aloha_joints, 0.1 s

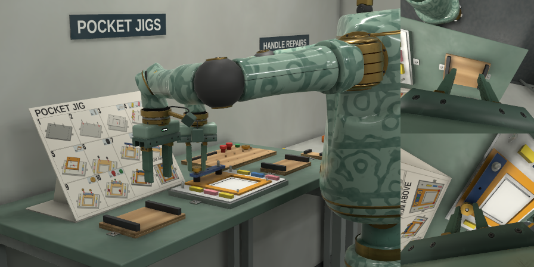R joints 87 16 -97 81 112 -95 -20, 503 -52 68, 0 0 -100, -91 -42 0, 27. L joints 91 50 -92 99 118 -103 61, 487 264 126, 0 0 -100, 35 94 0, 50. Torso joints 361. Base. Camera -39 1518 479, 31 -93 -19, -95 -32 -2
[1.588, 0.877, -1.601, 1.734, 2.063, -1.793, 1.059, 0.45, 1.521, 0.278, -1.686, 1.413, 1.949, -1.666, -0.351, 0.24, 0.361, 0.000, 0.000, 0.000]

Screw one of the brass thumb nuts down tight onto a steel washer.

[1.591, 0.878, -1.600, 1.738, 2.065, -1.795, 1.062, 0.45, 1.580, 0.272, -1.769, 1.425, 1.972, -1.589, 0.156, 0.00, 0.360, 0.000, 0.000, 0.000]
